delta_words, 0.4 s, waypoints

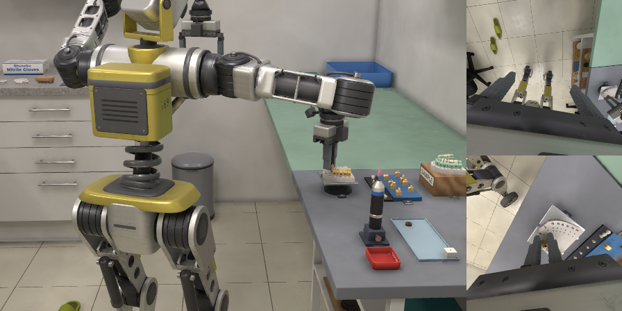R 268 529 1485, 0 100 0, 65 0 76, 14. L -99 278 1755, 0 100 0, 95 0 -30, 110. Base. Camera 612, 0 32 95, 100 0 0

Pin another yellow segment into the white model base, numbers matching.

R right 2 down 1 near 1 tipaway 0 close 5 L right 0 B500500500
